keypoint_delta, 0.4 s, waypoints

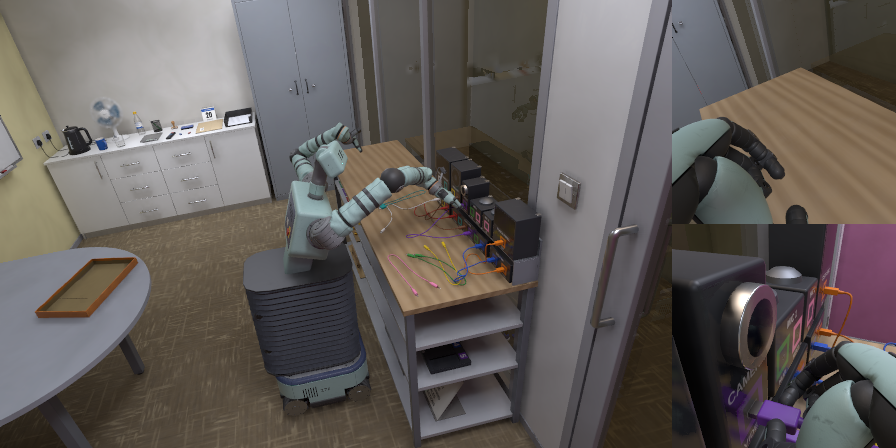R 408 876 1575, 67 74 11, 16 1 -99, 4, tips 14 28 91, 15 51 92, 6 38 52. L 32 771 2103, 52 85 3, 7 0 -100, 15, tips 14 -20 91, 14 -59 92, 6 -36 62. Base. Camera 1013, -7 49 87, 99 13 0

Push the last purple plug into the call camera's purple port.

R502503499500501496498501504t504516490i504479486m500500500 L501500500t500500500i500500500m500500499 B500500500
